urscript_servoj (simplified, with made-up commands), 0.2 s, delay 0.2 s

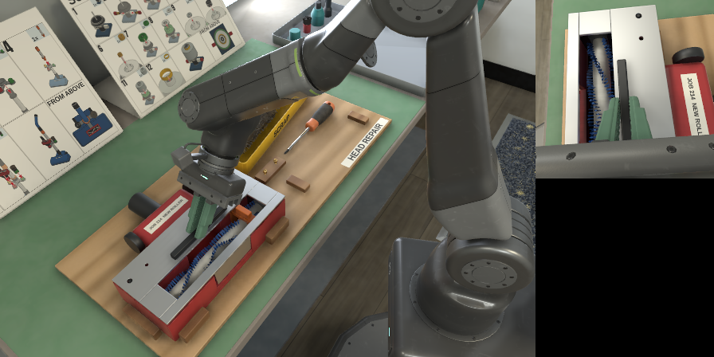R joints 8 31 91 42 54 83, 540 7 962, 25 52 -82, 90 -44 0, 11. Torso joints 444. Base. Camera 306 434 1600, 15 -66 -74, -98 -19 -3
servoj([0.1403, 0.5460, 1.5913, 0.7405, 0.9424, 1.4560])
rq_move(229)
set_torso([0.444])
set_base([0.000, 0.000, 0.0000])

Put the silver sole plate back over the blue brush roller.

servoj([0.1412, 0.5558, 1.5954, 0.7487, 0.9318, 1.4404])
rq_move(195)
